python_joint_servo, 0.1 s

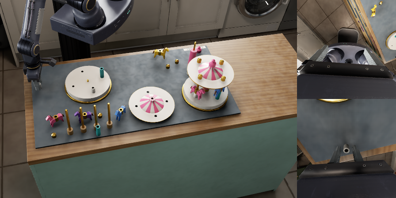R joints 99 20 11 105 -6 35 -114, 58 -597 33, 0 0 -100, 48 -88 0, 34. L joints -54 9 -7 84 -13 102 46, 303 54 423, 0 0 -100, 0 -100 0, 110. Torso joints 583. Base. Camera 919 -1418 1276, -24 60 -76, 90 42 6
right.servo_j([1.733, 0.351, 0.190, 1.838, -0.110, 0.611, -1.986])
right.gripper.move(0.034)
left.servo_j([-0.938, 0.158, -0.114, 1.462, -0.222, 1.779, 0.805])
left.gripper.move(0.110)
torso.move(0.583)
base.move(0.000, 0.000, 0.000)

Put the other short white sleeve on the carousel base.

right.servo_j([1.719, 0.351, 0.181, 1.836, -0.124, 0.615, -1.967])
right.gripper.move(0.000)
